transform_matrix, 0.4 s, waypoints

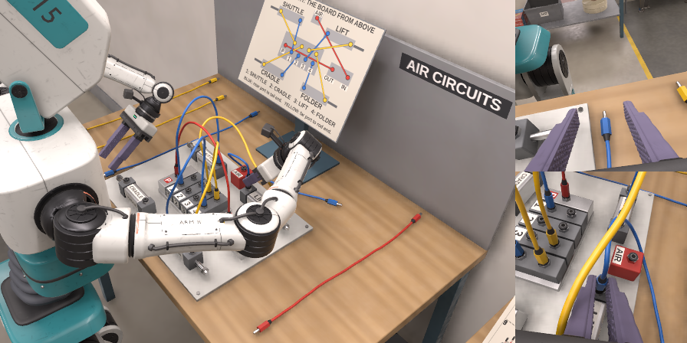R 545 -48 83, -15 64 -75, 97 23 0, 14. L 278 306 48, -78 1 -63, 2 100 0, 62. Base. Camera -70 -924 1000, 45 62 -64, 81 -59 0
right matrix: -0.169 0.974 -0.149 0.545 0.735 0.226 0.639 -0.048 0.657 -0.002 -0.754 0.083; gripper: 0.014
left matrix: -0.628 0.017 -0.778 0.278 0.014 1.000 0.011 0.306 0.778 -0.005 -0.628 0.048; gripper: 0.062
base: 0.000 0.000 0.000

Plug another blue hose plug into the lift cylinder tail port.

right matrix: -0.157 0.978 -0.139 0.546 0.737 0.210 0.642 -0.047 0.657 -0.002 -0.754 0.072; gripper: 0.000
left matrix: -0.627 0.017 -0.779 0.279 0.015 1.000 0.010 0.307 0.779 -0.005 -0.627 0.047
